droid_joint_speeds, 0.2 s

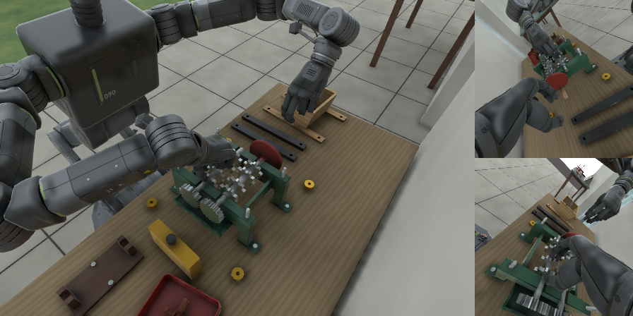R joints 97 35 -75 99 107 -70 -28, 476 -34 911, 0 2 -100, -1 100 2, 36, tips 15 21 125, 23 72 125, 6 72 126, -10 43 56, -22 42 51. L joints 116 49 -96 78 132 -80 -61, 540 225 957, -1 -1 -100, -1 100 -1, 37, tips 15 -21 124, 24 -73 125, 6 -72 125, -10 -40 66, -21 -39 59. Torso joints 175. Base. Camera 781 -344 1455, -39 53 -76, 78 62 3

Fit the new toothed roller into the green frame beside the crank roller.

[0.06, -0.02, 0.03, -0.02, 0.04, -0.06, 0.03, 0.58, 0.000, -0.016, 0.000, 0.000, 0.014, 0.000, 0.000, 0.011, 0.000, 0.001, 0.001, 0.006, 0.002, -0.005, 0.005, 0.00, 0.01, 0.00, -0.01, 0.00, -0.01, -0.01, 0.62, 0.000, 0.000, 0.000, 0.000, 0.000, 0.000, 0.000, 0.000, 0.000, 0.000, 0.000, 0.000, 0.000, 0.000, 0.000, 0.000, 0.000, 0.000, 0.00]
